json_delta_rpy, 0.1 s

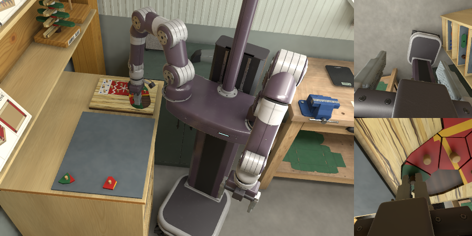R -18 -442 45, 8 7 -99, -97 -22 -10, 11. L 394 207 235, 0 0 -100, 0 -100 0, 94. Base. Camera 950 193 1127, -64 -27 -72, -45 89 7

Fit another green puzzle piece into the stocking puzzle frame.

{"right": {"position": {"x": -0.2, "y": 0.1, "z": -1.1}, "rotation": {"roll": -0.7, "pitch": 0.7, "yaw": 0.0}, "grip": 0.00}}
